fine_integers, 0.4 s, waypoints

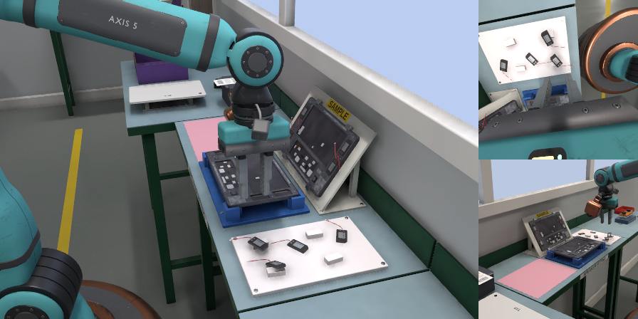R 434 -208 113, -7 -11 -99, -98 19 5, 28. Camera 100 -768 525, 42 77 -48, 87 -49 -3
43423,-20828,11257,19202,-23287,602,2824

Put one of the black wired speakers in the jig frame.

42703,-27498,5904,20948,-20444,-539,2824
